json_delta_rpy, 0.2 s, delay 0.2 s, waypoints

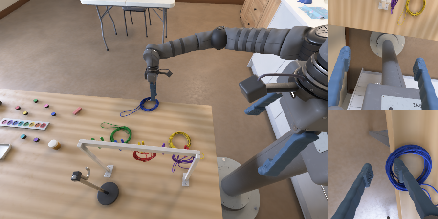R 642 -306 9, -1 26 -96, -3 96 26, 42. L 319 119 406, 0 0 -100, 0 -100 0, 124. Camera 506 287 707, 7 -58 -81, -99 -12 0

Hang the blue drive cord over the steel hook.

{"right": {"position": {"x": -0.9, "y": 21.3, "z": -7.9}, "rotation": {"roll": 17.5, "pitch": 0.5, "yaw": 0.2}, "grip": 0.32}}
